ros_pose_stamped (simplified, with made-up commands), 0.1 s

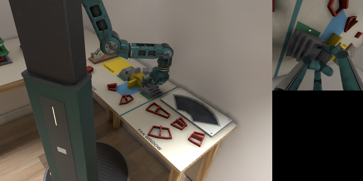R 310 -247 54, 29 52 -81, 39 70 59, 46, tips 0 29 107, 28 16 158, -27 16 158. Base. Camera -688 -501 759, 76 25 -60, 35 -93 6
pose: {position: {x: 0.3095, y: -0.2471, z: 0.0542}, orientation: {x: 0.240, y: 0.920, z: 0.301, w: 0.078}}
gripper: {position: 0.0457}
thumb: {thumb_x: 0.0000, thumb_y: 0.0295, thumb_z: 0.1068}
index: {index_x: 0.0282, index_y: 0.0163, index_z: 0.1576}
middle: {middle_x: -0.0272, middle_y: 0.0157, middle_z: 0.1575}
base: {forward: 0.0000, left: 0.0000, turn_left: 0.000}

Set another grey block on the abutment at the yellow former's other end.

pose: {position: {x: 0.3099, y: -0.2472, z: 0.0471}, orientation: {x: 0.236, y: 0.922, z: 0.297, w: 0.079}}
gripper: {position: 0.0311}
thumb: {thumb_x: 0.0000, thumb_y: 0.0297, thumb_z: 0.1064}
index: {index_x: 0.0145, index_y: 0.0085, index_z: 0.1537}
middle: {middle_x: -0.0137, middle_y: 0.0080, middle_z: 0.1536}
